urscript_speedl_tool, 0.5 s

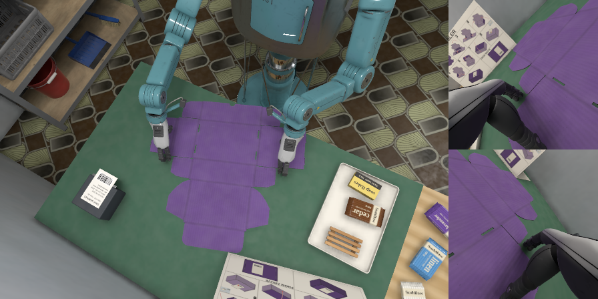R -283 974 345, -4 99 12, -8 12 -99, 96, tips 15 -12 123, 21 106 124, 4 106 125. L 131 974 286, 7 99 10, 20 -12 97, 96, tips 15 12 123, 21 -106 124, 4 -106 125. Base. Camera 1847, -8 95 31, 100 8 0

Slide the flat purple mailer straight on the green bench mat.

speedl(in_tool([0.024, -0.076, 0.006, 0.00, 0.02, 0.11]), a=5) # right
rq_move(0) # right
set_thumb([0.000, 0.000, 0.000]) # right
set_index([0.000, 0.000, 0.000]) # right
set_middle([0.000, 0.000, 0.000]) # right
speedl(in_tool([0.004, 0.029, 0.003, 0.01, -0.01, 0.12]), a=5) # left
rq_move(0) # left
set_thumb([0.000, 0.000, 0.000]) # left
set_index([0.000, 0.000, 0.000]) # left
set_middle([0.000, 0.000, 0.000]) # left
set_base([0.000, 0.000, 0.000])
